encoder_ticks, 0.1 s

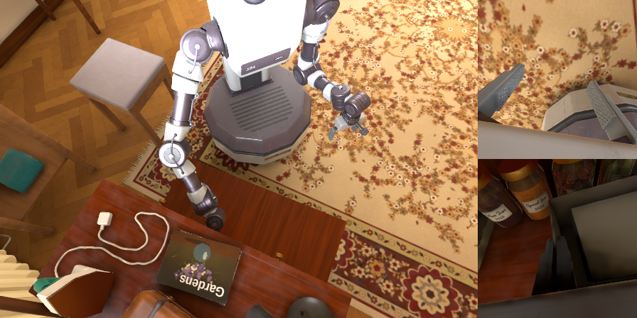R joints 42 38 -78 53 5 -48 105, 645 -490 202, 61 -55 -57, -68 -74 -1, 2. L joints -8 2 10 121 9 -113 -18, 329 284 240, 0 0 -100, 0 -100 0, 104. Torso joints 228. Camera 760 -256 1365, -40 5 -91, 35 93 -10
2522,2484,1165,2652,2106,1506,3239,2,1951,2072,2167,3424,2150,760,1839,104,228

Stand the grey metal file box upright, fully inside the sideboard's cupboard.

2523,2474,1160,2637,2112,1504,3238,0,1951,2072,2167,3424,2150,761,1840,104,228
